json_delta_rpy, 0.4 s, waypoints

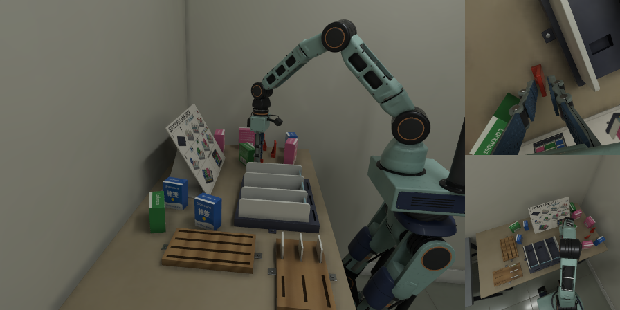R 509 -232 72, 0 1 -100, 21 98 1, 22. Base. Camera 477 1084 570, 10 -93 -35, -99 -11 2

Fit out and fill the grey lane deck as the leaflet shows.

{"arm": {"position": {"x": -0.9, "y": -0.1, "z": -8.5}, "rotation": {"roll": 0.0, "pitch": -0.1, "yaw": -0.1}}, "base": {"forward": 0.0, "left": -0.3, "turn_left": 0.0}}
